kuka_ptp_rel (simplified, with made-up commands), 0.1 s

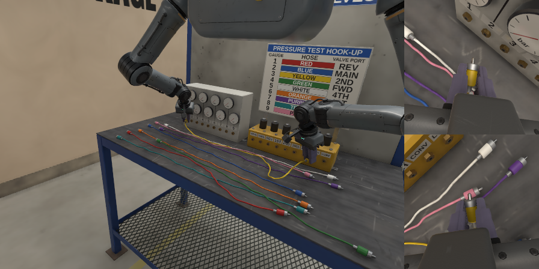R joints 7 31 -60 107 -9 -82 98, 334 -124 90, 31 -15 -94, -44 -90 0, 16. L joints -31 28 20 96 -19 -40 54, 323 562 83, 44 30 -85, 56 -83 0, 16. Torso joints 721. Base. Camera -564 -329 492, 70 61 -37, 67 -74 5

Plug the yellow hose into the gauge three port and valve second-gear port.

R: PTP_REL {A1 1.55, A2 -0.78, A3 -0.52, A4 -0.58, A5 -5.57, A6 1.25, A7 1.89}
R: GRIP(0.0)
L: PTP_REL {A1 -0.85, A2 0.95, A3 0.28, A4 0.41, A5 -1.88, A6 1.73, A7 -0.77}
L: GRIP(0.0)
